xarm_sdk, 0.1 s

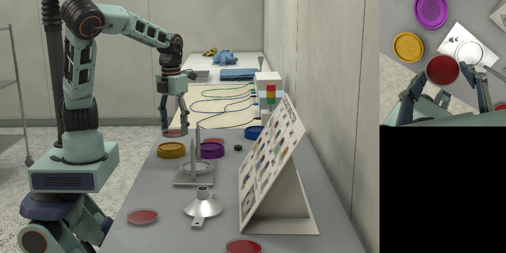R 311 114 1001, 1 0 -100, 78 -63 0, 86. Base. Camera 532 -1381 1442, -11 95 -28, 99 10 -4
arm.set_servo_cartesian([310.8, 114.1, 1000.7, 179.8, -0.4, 51.0])
arm.set_gripper_position(529)
base.move(0.0, 0.0, 0.0)

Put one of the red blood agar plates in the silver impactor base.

arm.set_servo_cartesian([340.2, 73.2, 985.4, 179.8, 0.0, 52.4])
arm.set_gripper_position(482)
base.move(-0.2, -0.2, 0.0)
